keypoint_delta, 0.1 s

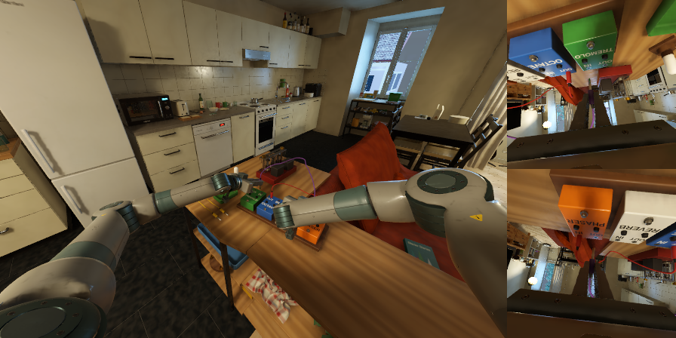R 254 492 559, 59 42 69, -76 0 66, 12. L 30 492 724, 62 42 66, -73 0 68, 12. Base. Head 25 29. Camera 646, 0 50 87, 100 0 0

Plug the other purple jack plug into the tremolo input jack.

R500500500491500508509500492 L500500500509500492491500508
